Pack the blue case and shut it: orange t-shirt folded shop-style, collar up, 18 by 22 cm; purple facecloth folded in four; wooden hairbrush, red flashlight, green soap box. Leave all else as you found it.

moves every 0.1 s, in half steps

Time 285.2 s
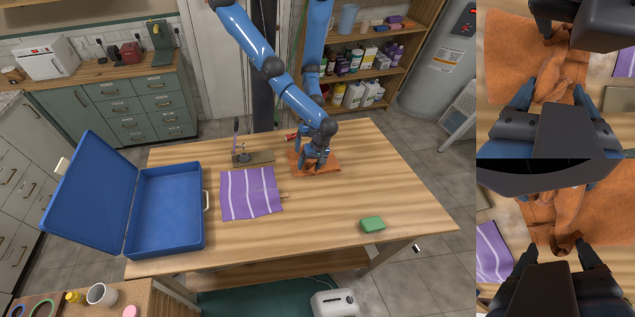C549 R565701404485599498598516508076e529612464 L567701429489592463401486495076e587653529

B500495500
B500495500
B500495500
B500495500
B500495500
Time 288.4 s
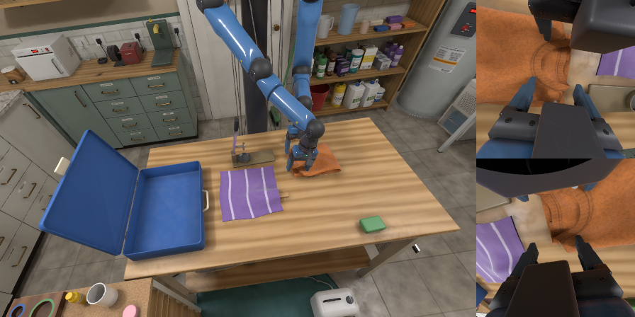C549 R553701403485599498599515508076e517612462 L555701428489592463401487495076e575653528

R503480501501500493493 L501478502506498494493
R503478501501500493500 L499476503506498494500
R503480501501500493490 L500478504506500494490
R507480501502500492500 L502482503506500494500
R508484502502500492495 L502484503507498496495
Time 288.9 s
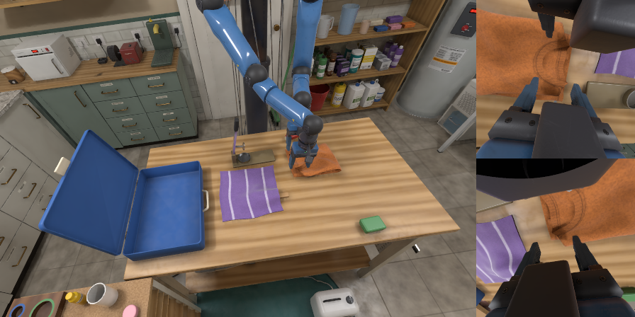C549 R554695403491600499599509508066e512619466 L555695429494595468401492494066e574653525

R511486499501500493500 L503486505509498495500
R512490500502500495496 L506488506509500492496
R516488500502500495500 L508488507509500492500
R522490502502500495495 L509490508510500494495
R524492502501500493500 L513492511510500494500
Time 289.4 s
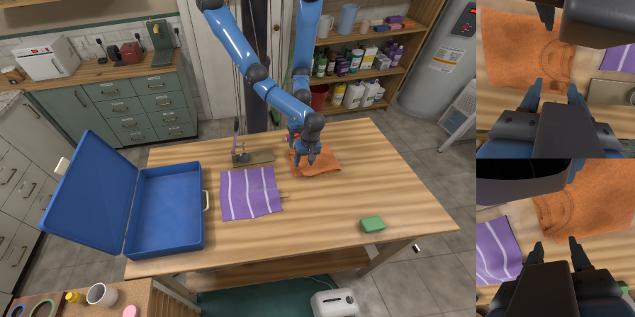C549 R558692403497600500600503508052e512619466 L557692430500597477400498493052e573652520

R526492501 L515494510509498495500
L508496507505498497500
R504498500499500498500
hold
hold
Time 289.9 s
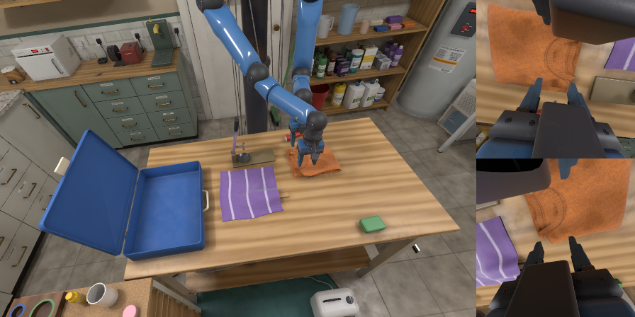C549 R562691403500600500600500508052e513618465 L559691432502598481400501492052e573652519

R506498499 L501498497502502499497
R513498499500500500496 L504498495504502500500
R515500498 L504500495
R514500497 L503502498
L502500499500500500496
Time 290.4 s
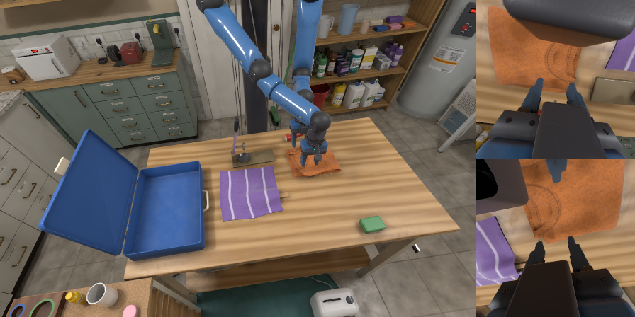C549 R565691402500600500600500508048e516613464 L560691431502599483400501493048e573651517

hold
hold
hold
hold
hold
hold
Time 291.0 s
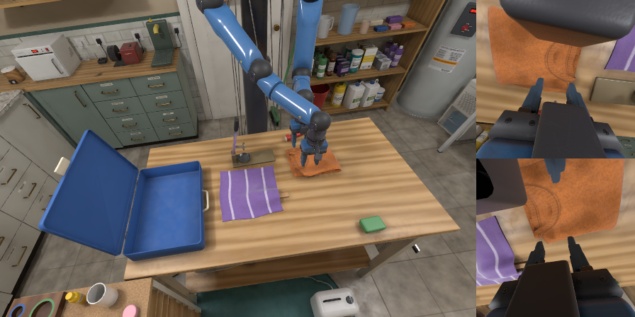C549 R565691403500600500600500508048e516613463 L560691431502599483400501493048e573651517

hold
R500504500 L499504503
R500516500e501514497 L499518503e500518500
R500532500e499534498 L500534500e500536500
R500546500e501540497 L500544500e500542500
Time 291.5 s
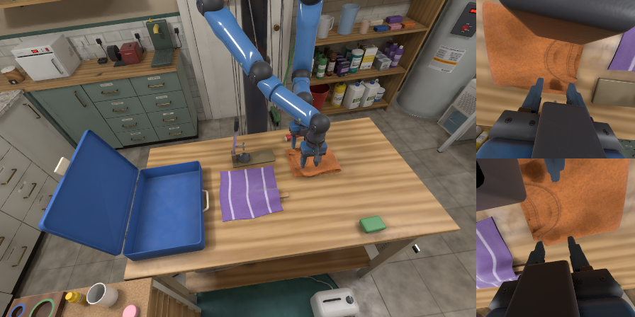C549 R565694403500600500600500508048e517616463 L560694431502599483400501493048e573655518

R500548500e503532496 L500546500e500540500
R500542500e503532496 L500544500e500538500
R500530500e498540501 L500532500e499538498
R500514500e497538504 L500514500e500530496
hold
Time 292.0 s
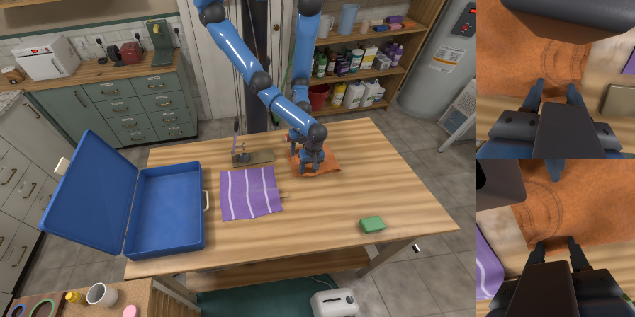C549 R565705402500600500600500508048e517627463 L560705431502599483400501493048e573665517

hold
hold
hold
hold
R501502502 L500502500
R501506502 L500504500
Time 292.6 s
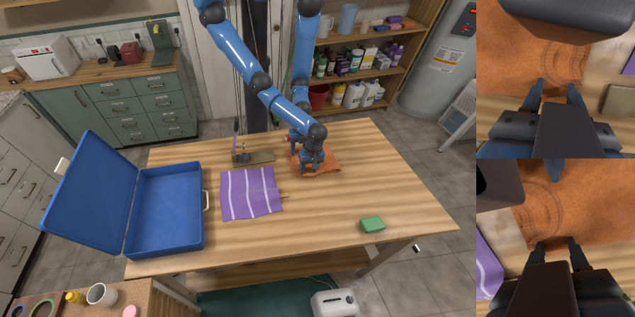C549 R565706403500600500600500508048e517627463 L560705431502598483400501493048e573665517

R498508501
R500508500 L500504500
R500508500
hold
R500502500 L500502500
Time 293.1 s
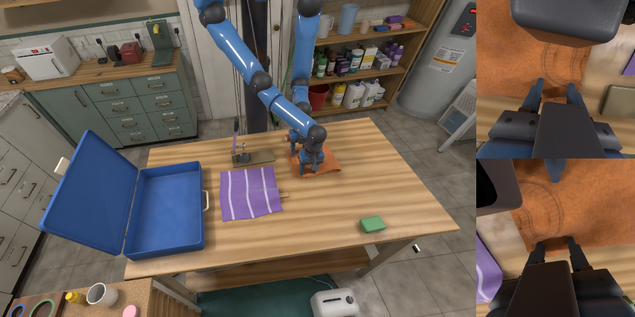C549 R565707403500600500600500508048e517626463 L560706431503598483400501493048e573665517

R500504500 L500504500
R500504500
R500504500
R500506500 L500504500
hold
